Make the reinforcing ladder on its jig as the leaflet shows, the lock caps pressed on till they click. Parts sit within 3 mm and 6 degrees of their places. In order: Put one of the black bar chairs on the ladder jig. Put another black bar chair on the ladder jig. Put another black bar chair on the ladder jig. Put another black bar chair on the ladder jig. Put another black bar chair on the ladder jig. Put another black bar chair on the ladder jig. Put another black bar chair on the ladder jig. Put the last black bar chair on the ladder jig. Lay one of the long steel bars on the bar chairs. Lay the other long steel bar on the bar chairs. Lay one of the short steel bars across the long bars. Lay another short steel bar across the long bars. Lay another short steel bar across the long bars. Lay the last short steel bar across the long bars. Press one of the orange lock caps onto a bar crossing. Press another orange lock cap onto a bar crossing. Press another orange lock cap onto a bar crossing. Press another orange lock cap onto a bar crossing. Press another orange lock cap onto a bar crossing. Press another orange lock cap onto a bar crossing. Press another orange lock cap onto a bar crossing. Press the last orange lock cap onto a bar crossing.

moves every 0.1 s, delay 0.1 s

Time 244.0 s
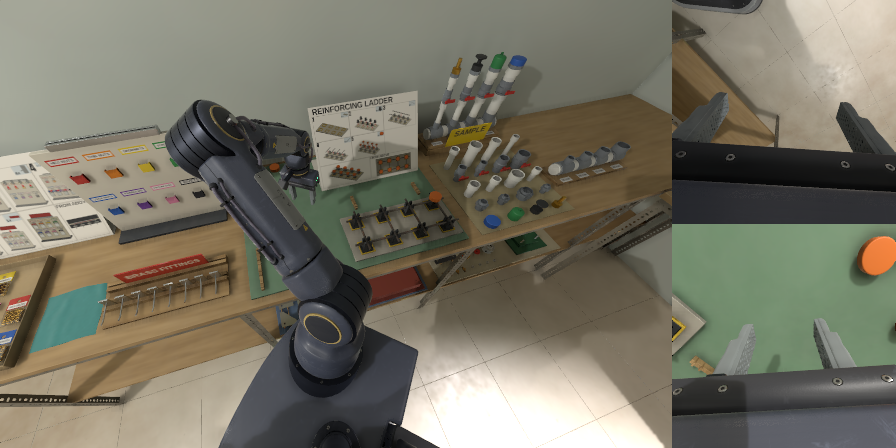C554 R468662393500600500406500534058e450560329 L388623185500600500460500408110e458533169 E434554

R446511495500508500500
R451521495501508500500
R463525497501507501500
R474523497500506501500
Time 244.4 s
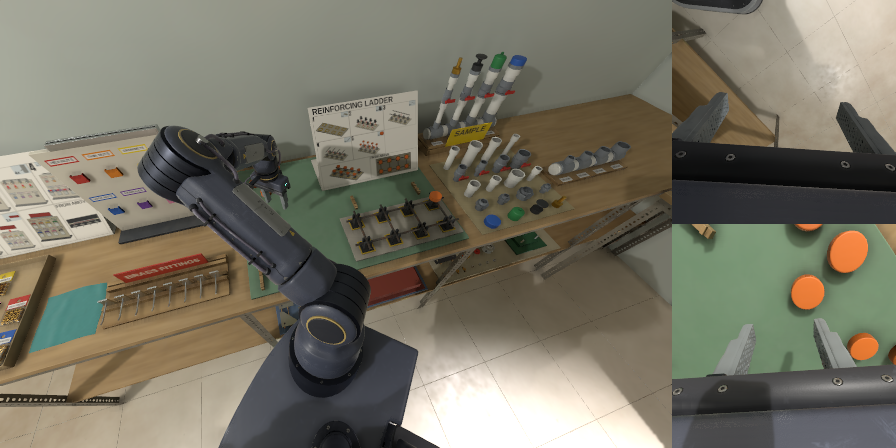C554 R446668390501600500410501544058e441568324 L389622185500600500460500408110e459533169 E434554

R488514499
R497505500
hold
R501499499
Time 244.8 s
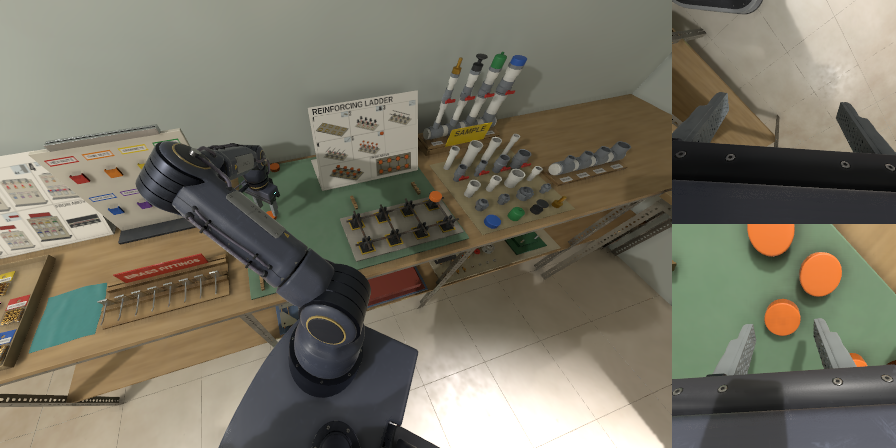C554 R441673390500600499412501548058e439571325 L389622185500600500460500408110e459533169 E434554

hold
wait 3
R502500500
hold
hold
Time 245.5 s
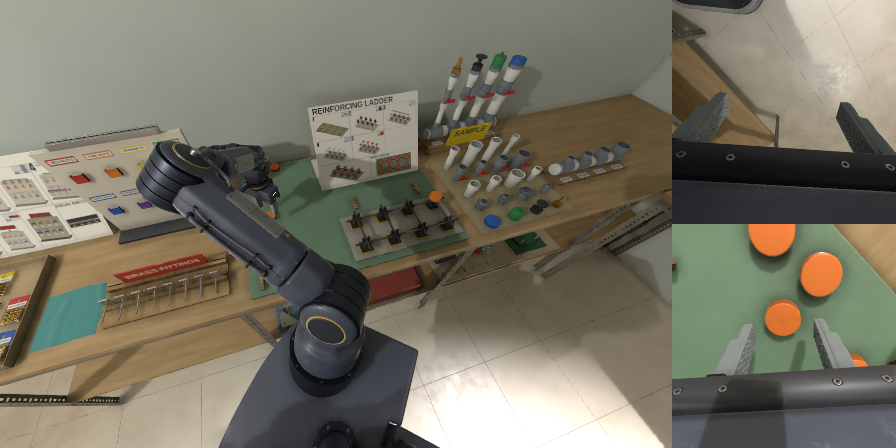C554 R442673390500600499412500548058e439571325 L389622185500600500460500408110e459533169 E434554

hold
R501506499
R501513499
R501518499e494513503
R500517500
